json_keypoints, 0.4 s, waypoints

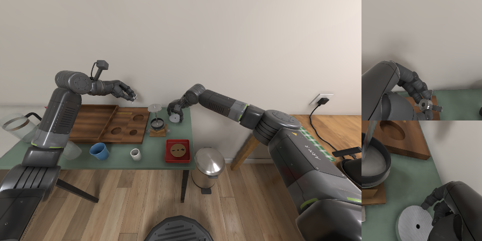R 639 -62 17, 1 1 -100, 73 68 1, 44, tips 15 6 124, 15 86 125, 6 44 67, -10 41 60, -22 41 54. L 657 144 161, 5 -61 -79, -100 -8 0, 14, tips 14 -33 124, 24 -61 125, 6 -62 126, -11 -43 56, -22 -42 51. Base. Camera 141 -12 499, 69 -12 -71, -15 -99 2
{"right": {"points": [638.3, -63.3, 137.4, 615.7, -84.1, 17.1, 662.5, -40.4, 17.8], "thumb": [15.1, 6.1, 124.2], "index": [15.1, 85.8, 125.5], "middle": [6.3, 44.3, 66.6], "ring": [-9.8, 41.4, 59.5], "little": [-21.7, 40.6, 54.2]}, "left": {"points": [650.1, 217.5, 255.6, 639.8, 142.8, 160.8, 673.4, 145.6, 160.9], "thumb": [14.1, -32.8, 123.8], "index": [23.8, -60.7, 124.8], "middle": [5.9, -62.3, 125.6], "ring": [-10.6, -42.6, 55.7], "little": [-22.0, -41.9, 51.0]}, "base": [0.0, 0.0, 0.000]}

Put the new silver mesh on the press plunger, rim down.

{"right": {"points": [637.8, -64.2, 156.9, 620.7, -79.9, 36.6, 656.8, -46.2, 37.2], "thumb": [15.1, 11.1, 124.2], "index": [15.7, 81.0, 125.6], "middle": [6.3, 44.2, 67.5], "ring": [-9.8, 41.4, 60.5], "little": [-21.4, 40.6, 54.2]}, "left": {"points": [649.7, 217.8, 255.9, 646.1, 143.6, 161.1, 666.4, 145.3, 161.2], "thumb": [14.8, -40.3, 121.7], "index": [23.3, -58.2, 124.0], "middle": [5.9, -58.1, 123.4], "ring": [-10.6, -42.5, 55.7], "little": [-22.0, -41.7, 51.5]}, "base": [0.1, 0.0, 0.000]}
